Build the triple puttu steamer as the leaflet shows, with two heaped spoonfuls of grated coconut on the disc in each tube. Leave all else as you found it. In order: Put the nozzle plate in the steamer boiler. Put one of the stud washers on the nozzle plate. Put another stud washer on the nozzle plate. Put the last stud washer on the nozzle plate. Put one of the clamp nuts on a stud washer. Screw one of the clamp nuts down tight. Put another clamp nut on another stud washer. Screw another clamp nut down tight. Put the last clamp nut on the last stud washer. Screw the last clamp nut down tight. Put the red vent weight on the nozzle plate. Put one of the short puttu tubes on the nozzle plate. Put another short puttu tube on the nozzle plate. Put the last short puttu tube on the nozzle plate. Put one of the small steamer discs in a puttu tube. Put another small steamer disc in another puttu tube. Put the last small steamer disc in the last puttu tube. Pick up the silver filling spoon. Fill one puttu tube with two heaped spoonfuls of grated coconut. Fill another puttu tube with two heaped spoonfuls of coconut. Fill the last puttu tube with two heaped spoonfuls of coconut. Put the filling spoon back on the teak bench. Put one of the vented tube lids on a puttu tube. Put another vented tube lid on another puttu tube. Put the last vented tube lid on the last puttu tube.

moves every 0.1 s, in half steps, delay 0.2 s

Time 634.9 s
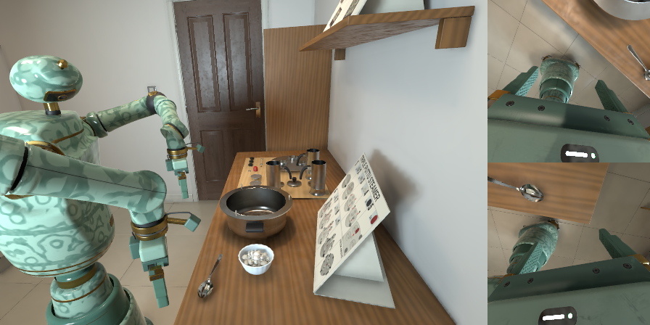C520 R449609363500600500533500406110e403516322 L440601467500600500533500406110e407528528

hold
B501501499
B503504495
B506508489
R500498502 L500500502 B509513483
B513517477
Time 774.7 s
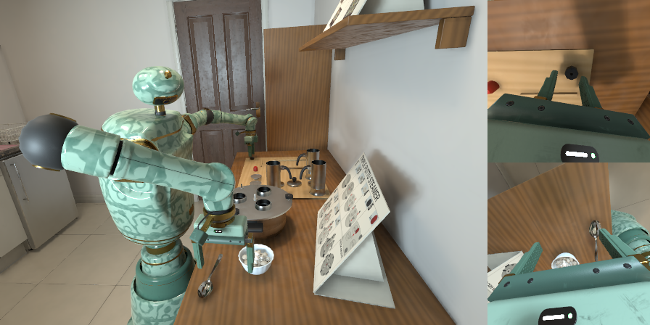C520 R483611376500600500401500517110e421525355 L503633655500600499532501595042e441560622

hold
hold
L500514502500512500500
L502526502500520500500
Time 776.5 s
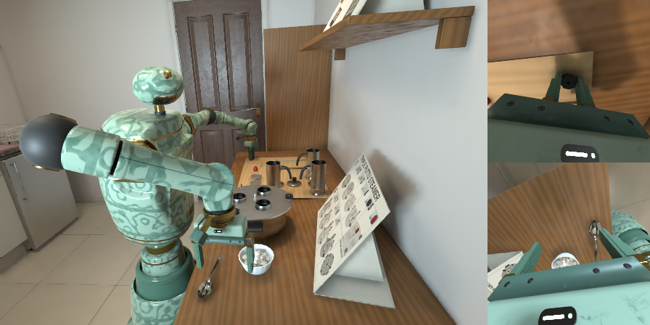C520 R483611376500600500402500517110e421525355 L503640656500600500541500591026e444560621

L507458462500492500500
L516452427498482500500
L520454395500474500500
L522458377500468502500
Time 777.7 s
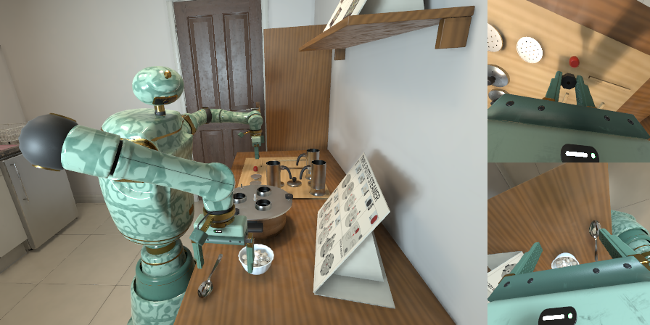C520 R483611376500600500402500517110e421525355 L510618596500600501491499600026e444557621

L487476361496468502500
L485476360498468500500
L481478362498468502500
L477476362498468502500e591472443
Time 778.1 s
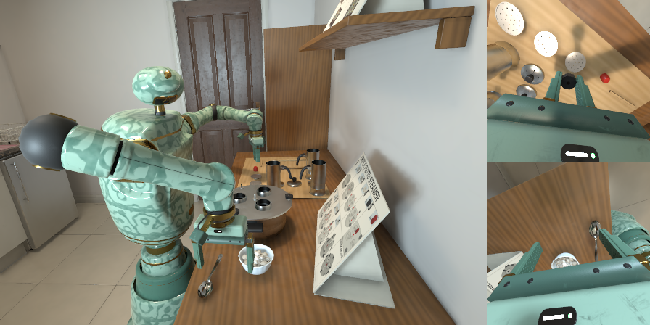C520 R483611376500600500401500517110e421525355 L509613567500600500468500595026e459553616

L473478363498468502500e592470431
L471478363498468502500
L467480363498466502500
L461480364498466502500
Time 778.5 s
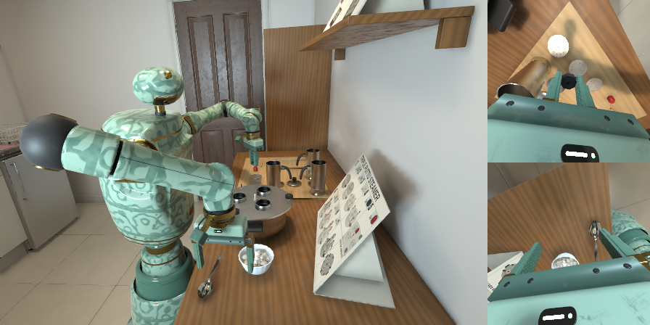C520 R483611376500600500401500517110e421525355 L504607535501600501444500583026e478547602

L458482366498468502500
L458484376498472502500
L463490407498480502500
L473496440498488502500
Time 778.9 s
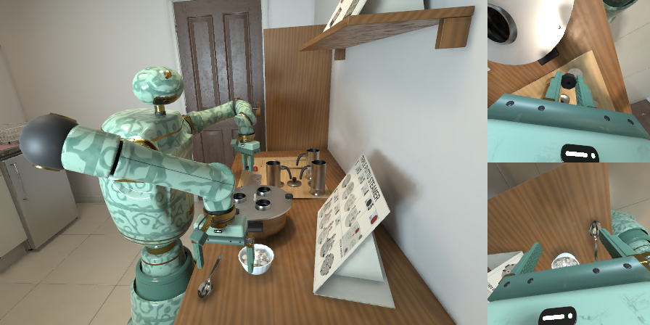C520 R483611376500600500401500517110e421525355 L497603511501600501428500570026e495545579

L483500467498494502500
L491500483
hold
hold
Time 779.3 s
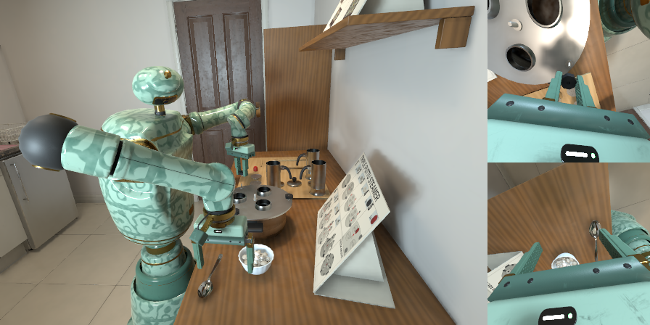C520 R483611376500600500401500517110e421525355 L492603499500600500423500564026e498546571

hold
hold
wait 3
L498512500
L496526502
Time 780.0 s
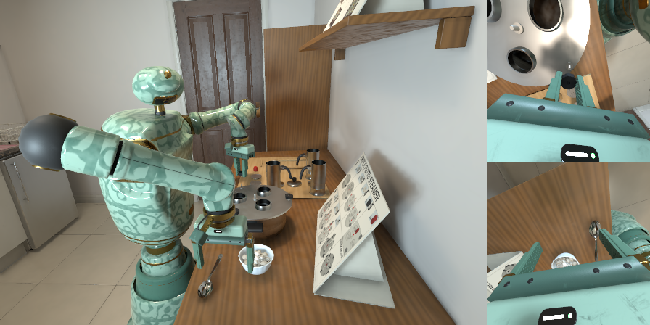C520 R483611376500600500402500517110e421525355 L492603499500600500423500564026e499546571

L496530502
L498526500
L496522498
L494518494
